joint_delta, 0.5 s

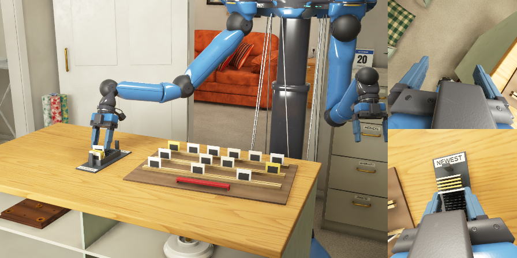R joints 45 41 59 20 -82 -36, 595 -620 66, 44 3 -90, -12 -99 -9, 49. L joints 21 -5 142 0 -109 0, 411 343 147, 45 17 -88, 36 -93 0, 94. Torso joints 698. Base. Camera 1998 205 629, -91 -29 -30, -31 95 1

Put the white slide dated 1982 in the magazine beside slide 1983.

R482466534456536500495 B500500500
